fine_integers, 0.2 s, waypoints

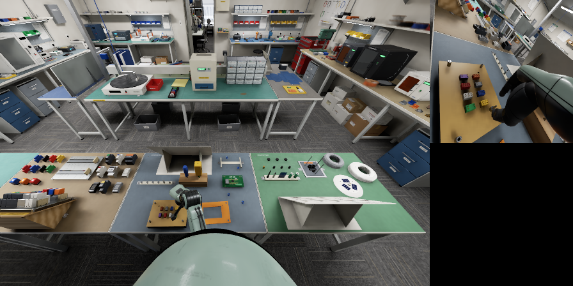R 466 214 87, 4 5 -100, 72 69 6, 22, tips 19 26 148, 20 83 150, 8 52 85, -14 50 76. Base. Head 0 45. Camera 111 0 933, 71 0 -71, 0 -100 0
46647,21394,8732,12273,28709,948,2221,1940,2611,14822,1991,8273,14951,810,5211,8488,-1361,4989,7608,0,0,0,14,7854

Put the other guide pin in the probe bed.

49500,23810,10136,14088,27895,728,1894,1957,2972,14882,2046,8228,14958,758,5252,8833,-1362,4840,7947,-5,-1,1,10,7871
